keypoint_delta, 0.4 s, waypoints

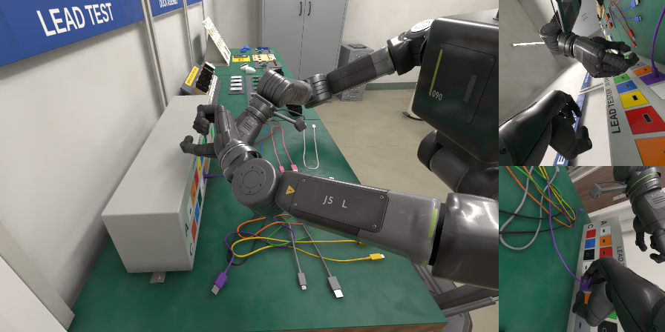R -63 374 560, -50 85 18, -35 -1 -94, 6, tips 18 32 106, 18 63 108, 6 44 74, -10 40 66, -21 39 59. L -125 229 461, -92 6 39, -35 32 -88, 9, tips 18 -30 107, 18 -64 108, 6 -44 74, -10 -41 66, -21 -39 59. Base. Camera 431, -1 56 83, 100 2 0

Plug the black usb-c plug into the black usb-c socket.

R510498525540504533527504552t500500500i500500500m500500500r500500500l500500500 L500500500501498504498501496t500499500i500501499m500500500r500500500l500500500 B500500500
